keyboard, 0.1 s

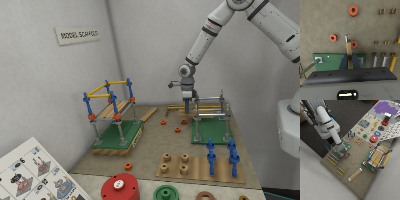R 147 430 904, -7 100 -4, 17 5 99, 12. Base. Camera 1317, -5 35 94, 99 14 0

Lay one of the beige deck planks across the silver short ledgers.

> a14 r9 s6 k2 e2 j2 x12
